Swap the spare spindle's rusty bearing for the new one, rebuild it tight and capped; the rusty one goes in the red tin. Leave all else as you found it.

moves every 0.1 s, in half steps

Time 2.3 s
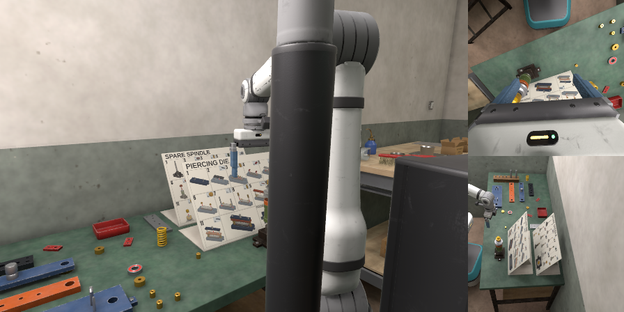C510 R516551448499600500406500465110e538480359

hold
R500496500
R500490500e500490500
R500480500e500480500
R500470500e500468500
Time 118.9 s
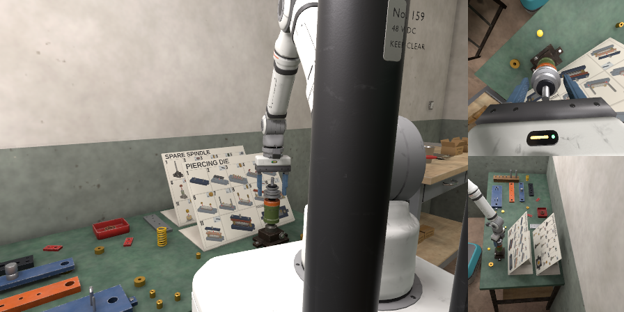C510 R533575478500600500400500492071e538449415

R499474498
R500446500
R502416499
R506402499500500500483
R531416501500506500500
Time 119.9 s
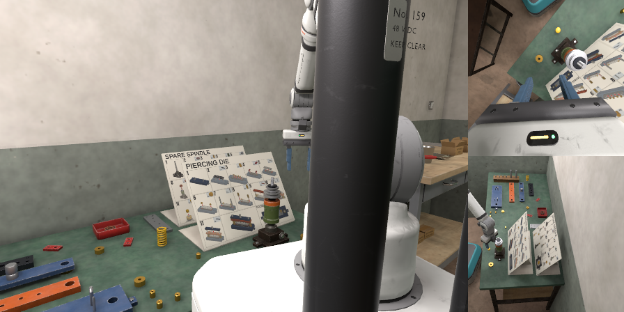C510 R558555479500600500401500510054e549440405

R562574505500512500500
R530596504500506500500
R509610500
R502612499
R500612500
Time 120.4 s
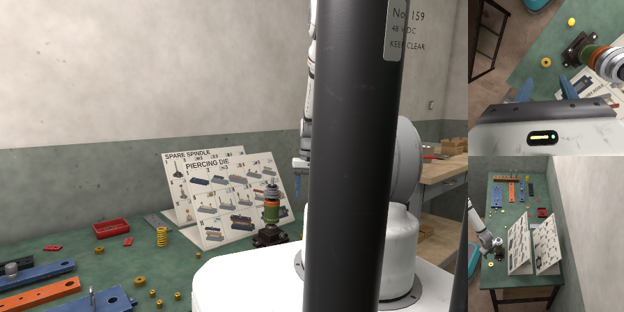C510 R564580480499600500401499514054e555452417

R500610500
R498606501
R499600498
R499578498
R500552500
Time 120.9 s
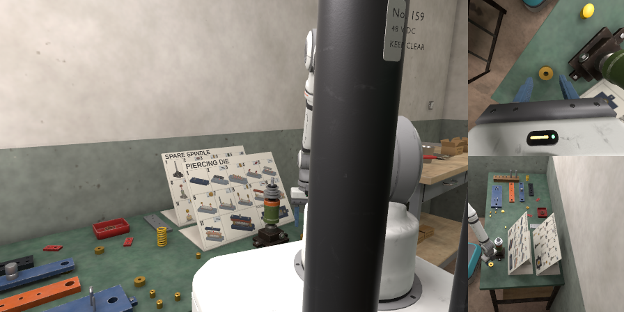C510 R564605480500600500401500514054e557468428

R500524500
hold
hold
hold
R500518500
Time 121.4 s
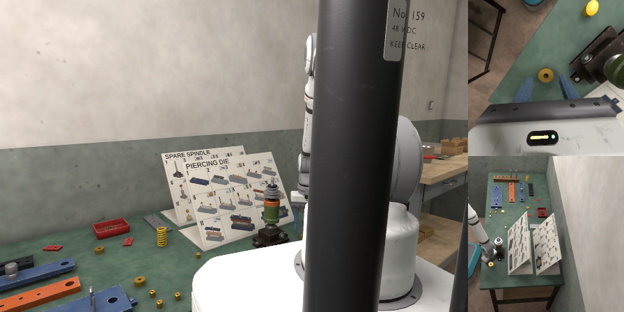C510 R564607480500600500401500514054e557471430

R500536500
R500542500
R500532500
R500516500
R500504500
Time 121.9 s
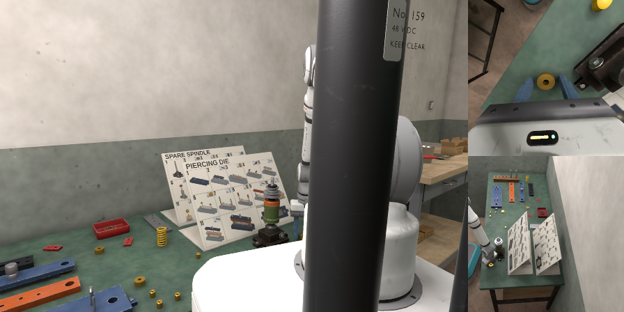C510 R564614480500600500401500514054e557477432

R500500500
R500500500500500500460
R500500500500500500460
R500500500500500500460
R501500497500500500460
